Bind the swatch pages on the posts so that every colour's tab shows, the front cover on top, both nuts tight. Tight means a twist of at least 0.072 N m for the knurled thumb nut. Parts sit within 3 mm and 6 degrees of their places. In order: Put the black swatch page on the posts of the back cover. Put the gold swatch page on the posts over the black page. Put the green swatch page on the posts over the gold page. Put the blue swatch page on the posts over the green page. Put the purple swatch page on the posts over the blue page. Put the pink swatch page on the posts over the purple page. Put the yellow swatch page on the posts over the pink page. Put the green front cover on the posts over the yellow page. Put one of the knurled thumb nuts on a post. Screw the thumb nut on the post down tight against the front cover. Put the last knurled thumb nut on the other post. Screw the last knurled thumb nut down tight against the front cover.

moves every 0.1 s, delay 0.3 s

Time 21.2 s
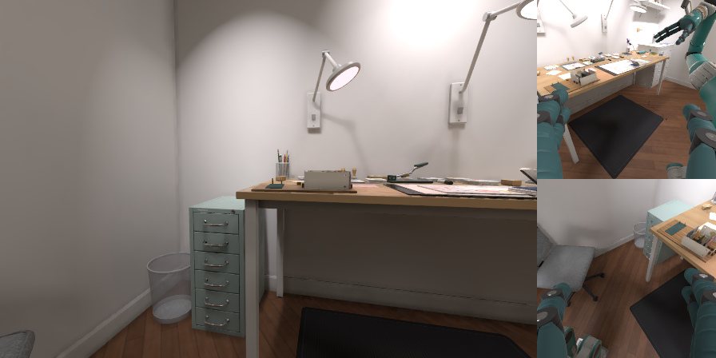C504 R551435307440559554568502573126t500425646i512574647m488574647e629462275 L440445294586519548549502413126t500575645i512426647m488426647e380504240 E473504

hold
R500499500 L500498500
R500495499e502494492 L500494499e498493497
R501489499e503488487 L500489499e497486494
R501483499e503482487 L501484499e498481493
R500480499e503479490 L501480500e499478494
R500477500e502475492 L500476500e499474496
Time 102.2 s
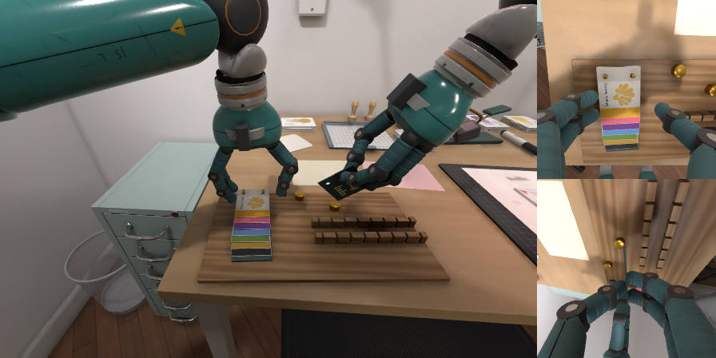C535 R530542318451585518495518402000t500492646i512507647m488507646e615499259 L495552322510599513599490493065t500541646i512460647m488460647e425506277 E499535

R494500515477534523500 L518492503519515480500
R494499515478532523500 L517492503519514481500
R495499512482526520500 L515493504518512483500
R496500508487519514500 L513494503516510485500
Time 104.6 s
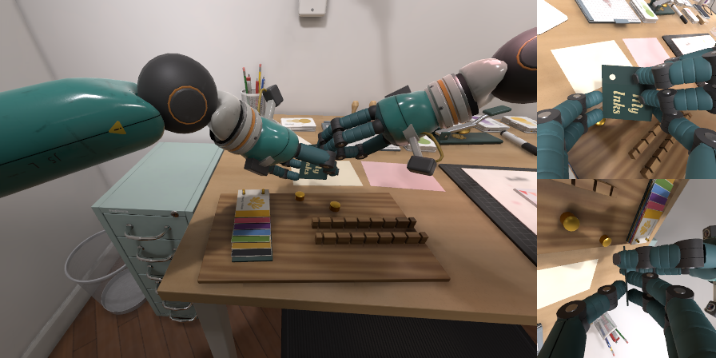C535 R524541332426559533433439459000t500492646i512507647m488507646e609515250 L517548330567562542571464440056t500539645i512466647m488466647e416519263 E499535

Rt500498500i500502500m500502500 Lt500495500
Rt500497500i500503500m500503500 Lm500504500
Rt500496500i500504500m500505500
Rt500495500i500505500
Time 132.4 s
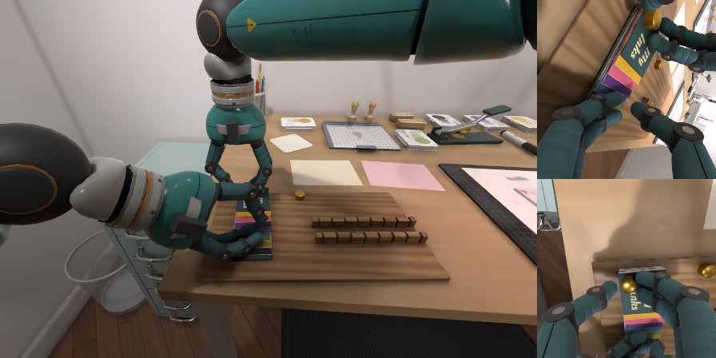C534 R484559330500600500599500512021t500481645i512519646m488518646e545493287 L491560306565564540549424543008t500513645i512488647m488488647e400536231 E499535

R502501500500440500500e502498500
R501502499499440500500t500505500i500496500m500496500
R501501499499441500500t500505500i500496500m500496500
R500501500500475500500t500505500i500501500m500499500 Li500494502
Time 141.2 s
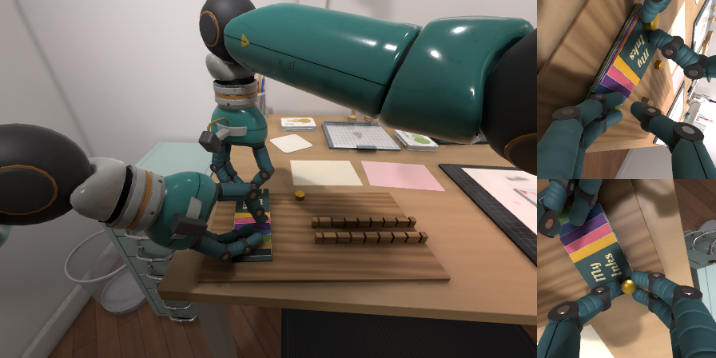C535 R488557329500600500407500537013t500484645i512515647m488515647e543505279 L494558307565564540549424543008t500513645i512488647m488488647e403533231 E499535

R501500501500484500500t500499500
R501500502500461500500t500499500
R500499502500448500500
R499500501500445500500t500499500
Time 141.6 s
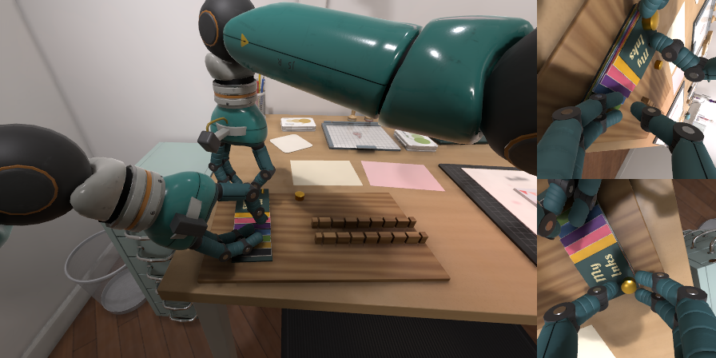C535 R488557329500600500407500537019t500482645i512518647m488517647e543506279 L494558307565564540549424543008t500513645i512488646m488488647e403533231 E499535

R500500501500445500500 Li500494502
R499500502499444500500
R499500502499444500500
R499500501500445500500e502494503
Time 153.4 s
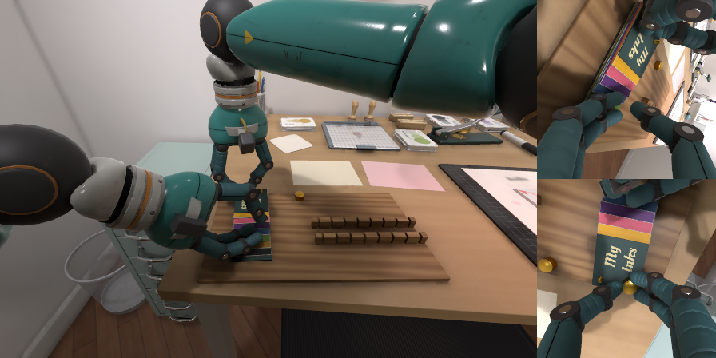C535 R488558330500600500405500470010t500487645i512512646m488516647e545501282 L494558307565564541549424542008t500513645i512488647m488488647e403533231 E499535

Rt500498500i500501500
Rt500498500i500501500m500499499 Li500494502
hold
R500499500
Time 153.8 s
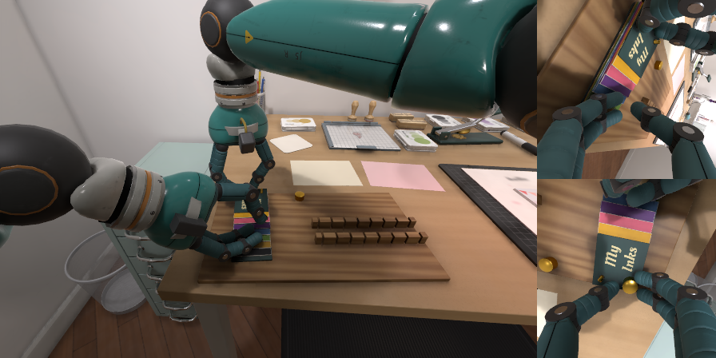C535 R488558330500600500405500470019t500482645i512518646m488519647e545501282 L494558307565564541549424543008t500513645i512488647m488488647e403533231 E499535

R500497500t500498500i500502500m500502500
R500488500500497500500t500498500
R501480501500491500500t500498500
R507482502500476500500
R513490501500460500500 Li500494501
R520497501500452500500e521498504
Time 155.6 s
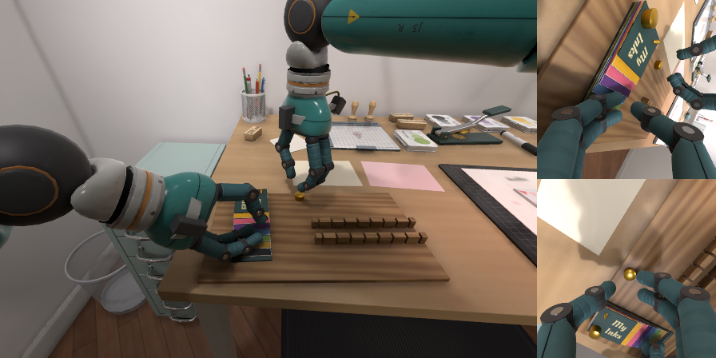C535 R513555333500600500565500424024t500479645i512520646m488520646e572494286 L494558307565564541549424542008t500513645i512488646m488488647e403533231 E499535

R499507499
R498514499
R498515499 Li500495502
R499510500
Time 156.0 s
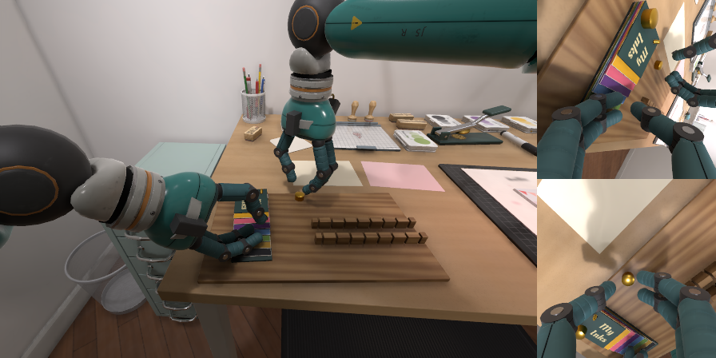C535 R514556333500600500575500434024t500479645i512520646m488520646e572495285 L494558307565564541549424542008t500513645i512488646m488488647e403533231 E499535

R500507500
R500504500t500504500i500497500m500496500
R500502500t500505500i500496500m500495500
R500502500t500505500i500496500
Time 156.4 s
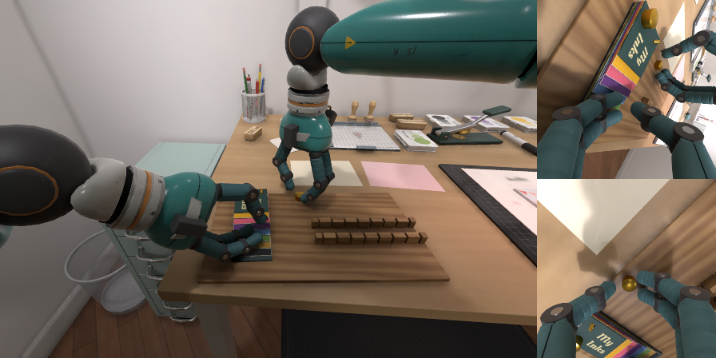C535 R514561333500600500575500434024t500479645i512520646m488520646e571496285 L494558307565564540549424543008t500513645i512488647m488488647e403533231 E499535

Rt500505500i500496500m500495500
R500502500t500505500i500496500m500495500
Rt500505500i500496500m500495500
R500500499500499499500t500503500i500496500m500499500
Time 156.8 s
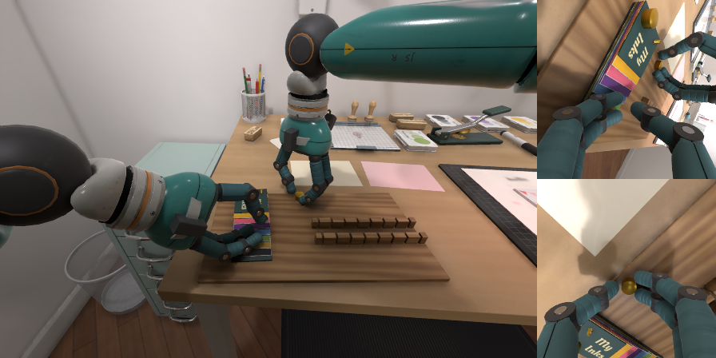C535 R514563333500600500575500434016t500483645i512516646m488516647e571497285 L494558307565564540549424543008t500513645i512488647m488488647e403533231 E499535

R501493499500496499500t500500499i500495500
R500485499499490500500t500503499i500499500m500498499
R497482499499474500500t500506498i500498499m500494498
R495487497499460499500i500499499m500495498e500492504
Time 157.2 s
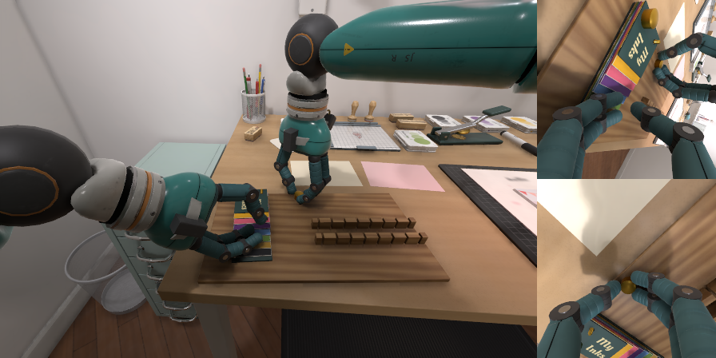C535 R513562333500600500575500434011t500485646i512513647m488513647e571497285 L494558307565564540549424543008t500513645i512488647m488488647e403533231 E499535

R493490495500452500500t500505499m500496499e499493504
R491493494500450500500i500498499m500496499 Li500494501
R489493495500449500500t500505498i500497498m500495498
R488496495499449500500i500496498m500494498
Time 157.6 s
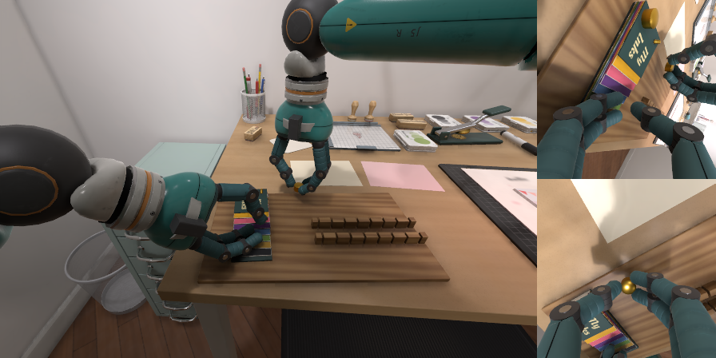C535 R512556332501600500594499465009t500486646i512512647m488513647e572493286 L494558307565564540549424543008t500513645i512488647m488488647e403533231 E499535

R487496497500449500500t500506498
R487497498500449500500
R488498500500449500500t500506498i500497499
R490498502500449500500
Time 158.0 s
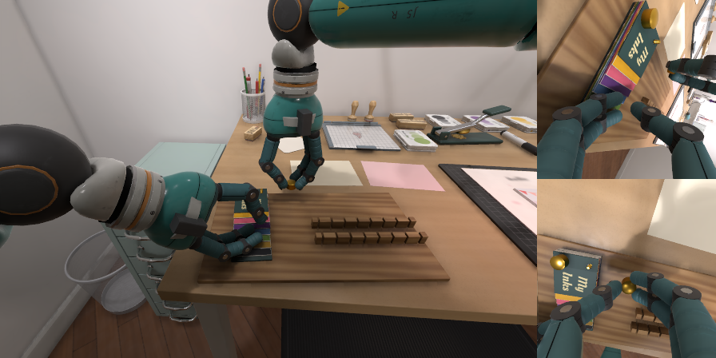C535 R508553329501600500592499539009t500487646i512512646m488513647e570489288 L494558307565564541549424543008t500513645i512488647m488488647e403533231 E499535

R490498504500449500500
R491499504500448500500
R493501505500449500500e490498501
R494502505499452500500e490499501
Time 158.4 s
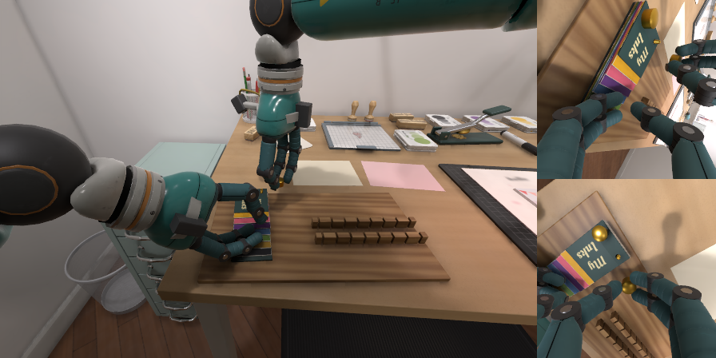C535 R502552329500600501531499595009t500487646i512512646m488513647e565484290 L494558307565564540549424543008t500513645i512488647m488488647e403533231 E499535

R496503504499461500500e492499501
R499503502499471500500
R500501501500484500500
hold
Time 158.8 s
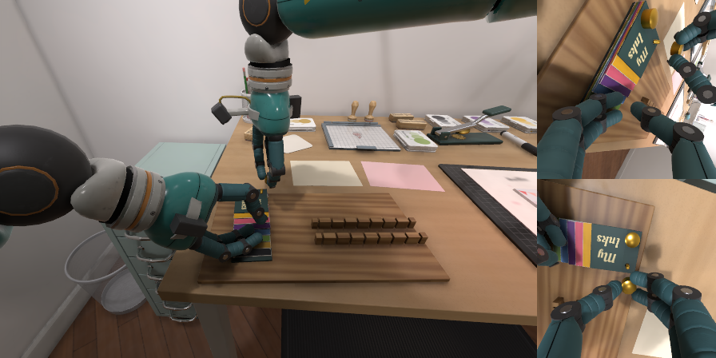C535 R499552331500600501467499594009t500487646i512512646m488513647e562484290 L494558307565564541549424543008t500513645i512488647m488488647e403533231 E499535

hold
hold
Re499504499
Re498511497
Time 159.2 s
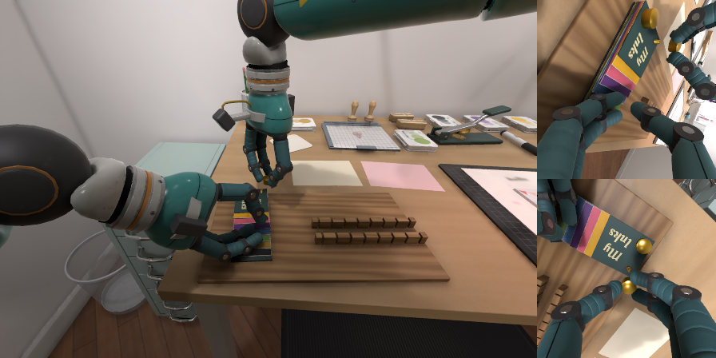C535 R499553332500600500442500582009t500487646i512512646m488513647e561483291 L494558307565564540549424543008t500513645i512488646m488488647e403533231 E499535

Re498515496
Re497520494
hold
hold
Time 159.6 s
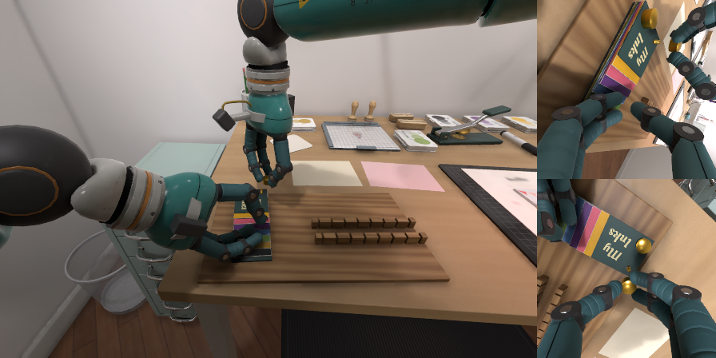C535 R499553332500600500443500582009t500487646i512512646m488513647e561484290 L494558307565564541549424543008t500513645i512488647m488488647e403533231 E499535

hold
R496502498t500507497i500496499m500493498
R492503496t500510495i500494498m500490496
R493504497t500511495i500493498
R496504499m500489496
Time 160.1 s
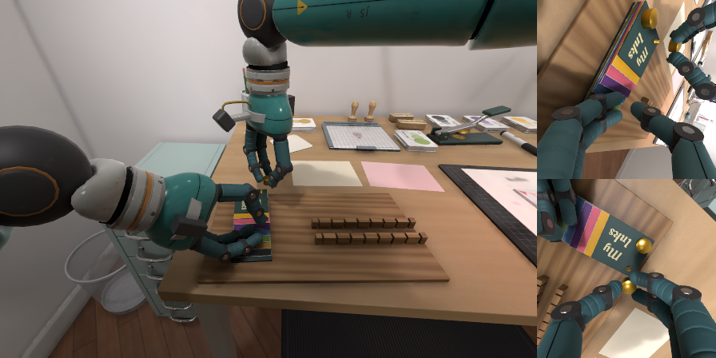C535 R499553332500600500443500582009t500487646i512512646m488513647e560490288 L494558307565564541549424543008t500513645i512488647m488488647e403533231 E499535

R499504500i500493497
R500505499
R500506499
R500506500500504500500
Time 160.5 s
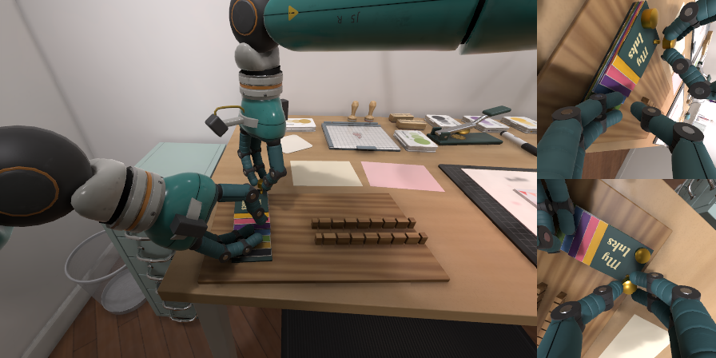C535 R496555331500600500443500582007t500488645i512512646m488513647e559490288 L494558307565564540549424543008t500513645i512488647m488488647e403533231 E499535

R499503501500524500500e497507498
R499501501500545500500 Li500494502
R499500501500556500500
R499500501500557500500 Li500494502
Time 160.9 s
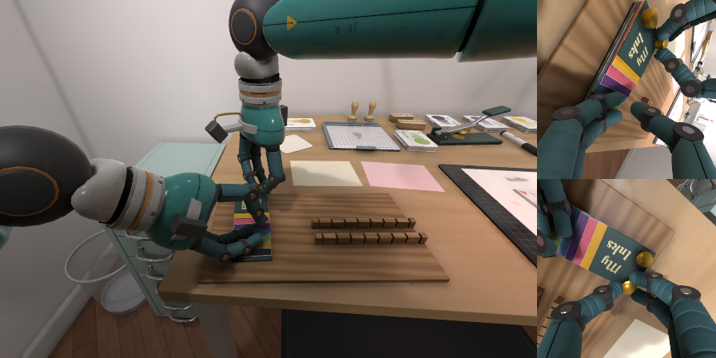C535 R496557330500600500445500583007t500488645i512511646m488512647e558491288 L494558307565564541549424543008t500513645i512488646m488488647e403533231 E499535

R499500501500558500500e496509496
R499500501500558500500
R499500501500558500500
R499500502500558500500
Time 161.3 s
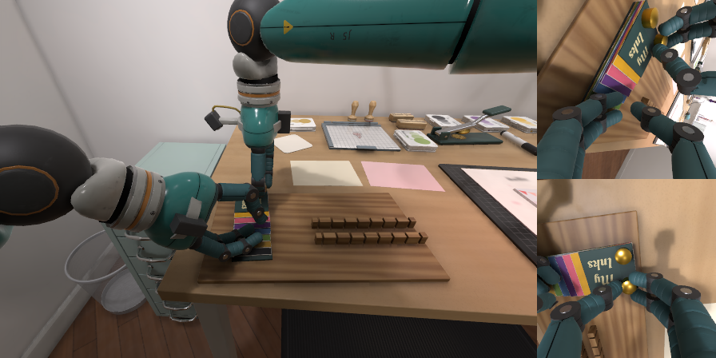C535 R496557330500600500527500596007t500487645i512511645m488512647e556495286 L494558307565564541549424542008t500513645i512488647m488488647e403533231 E499535

R499500502500558500500e494510495
R500500502501558500500
R500500502501558500500
R500500501500558500500
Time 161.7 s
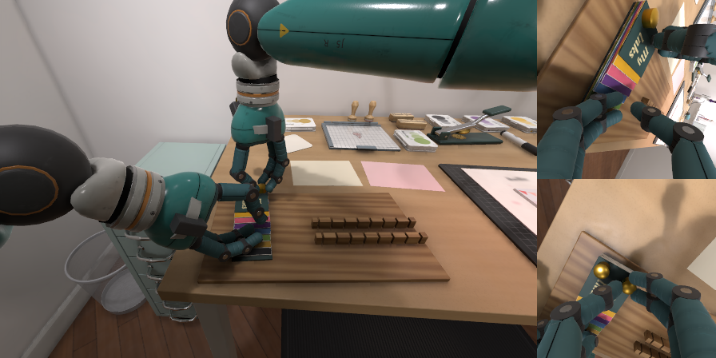C535 R495557331500600500591500542007t500487645i512511646m488512647e554499284 L494558307565564541549424542008t500513645i512488647m488488647e403533231 E499535

R501500501500558500500e493510494
R501500501500558500500
R501500501500558500500
R501500501500558500500
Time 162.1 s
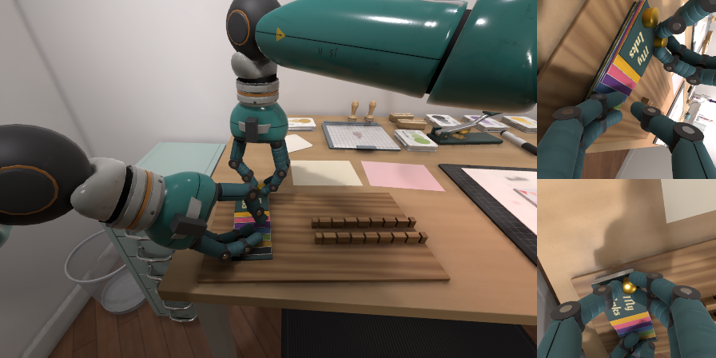C535 R496557331500600500591500458007t500487645i512511645m488512647e552503282 L494558307565564541549424542008t500513645i512488647m488488647e403533231 E499535

R501500501501557500500
R501500500500556500500
R501500500500555500500e499502499
R501500499500555500500
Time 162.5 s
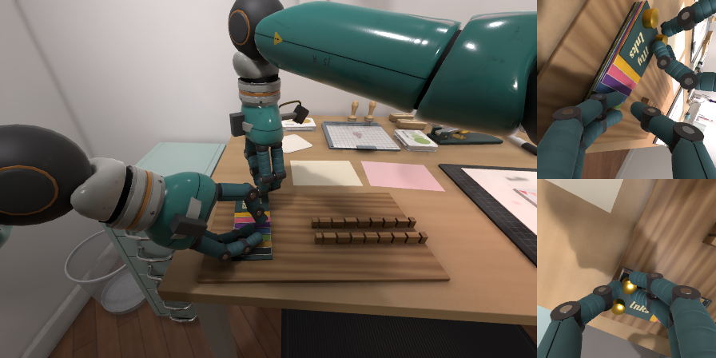C535 R496557332500600500537500407007t500487645i512511646m488512647e551505280 L494558307565564541549424542008t500513645i512488647m488488647e403533231 E499535

R501500499500555500500e501500500
R500500499500555500500
R500500499500556500500e501499501 Li500495501
R500501499500555500500
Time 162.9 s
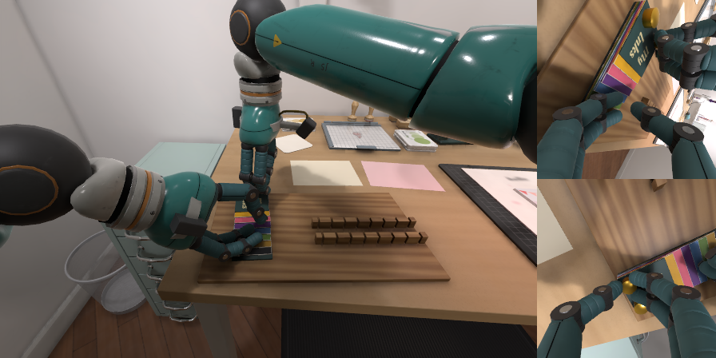C535 R497557332500600500456500410007t500487645i512511646m488512647e550508279 L494558307565564541549424542008t500513645i512488647m488488647e403533231 E499535

R500500499500555500500e500501500
R500500499500556500500
R500500500500543500500
R500500500500521500500 Li500494501
